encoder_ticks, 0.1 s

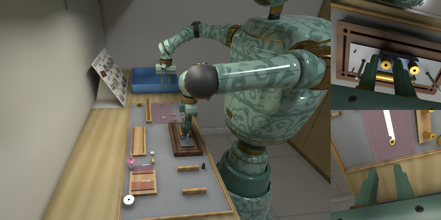R joints 99 71 -107 119 110 -91 -13, 398 -334 139, 0 0 -100, 100 -1 0, 27. L joints 93 5 -113 107 103 -82 128, 328 -23 70, 0 1 -100, 2 100 1, 24. Torso joints 341. Base. Camera 528 703 570, -11 -86 -49, -99 11 3
3171,2853,834,3403,3303,1010,1900,27,3102,2100,762,3269,3216,1110,3507,24,341,0,0,2048

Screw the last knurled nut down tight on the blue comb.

3171,2852,833,3403,3303,1010,1899,27,3114,2095,749,3268,3219,1130,3674,12,341,0,0,2048
